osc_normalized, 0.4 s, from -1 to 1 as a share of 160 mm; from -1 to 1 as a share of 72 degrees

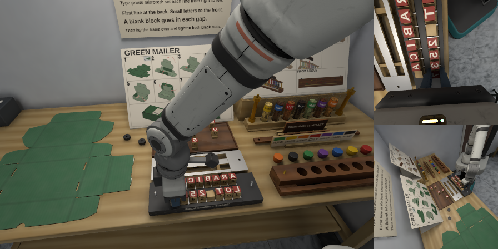R 470 104 40, 0 0 -100, -83 55 0, 18. Base. Camera 226 261 521, 60 -49 -63, -64 -77 -1

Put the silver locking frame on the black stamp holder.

[0.000, 0.000, 0.007, 0.000, 0.000, 0.000, 0.40, 0.000, 0.000, 0.000]
